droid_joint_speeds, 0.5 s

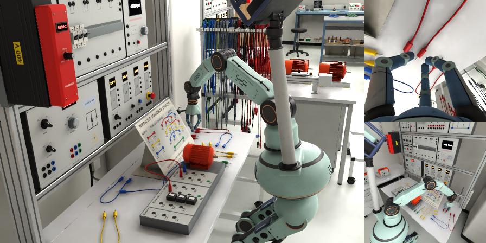R joints 34 48 75 7 49 39, 480 -344 57, 0 0 -100, 21 -98 0, 19, tips 0 -34 146, 7 4 147, -9 5 146. Torso joints 219. Base. Camera -183 1585 881, 33 -87 -36, -94 -34 -3

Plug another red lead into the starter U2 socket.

[-0.03, 0.17, -0.11, 0.00, -0.06, 0.00, 0.87, 0.000, 0.000, 0.000, 0.000, 0.000, 0.000, 0.000, 0.000, 0.000, 0.000, 0.000, 0.000, 0.000]
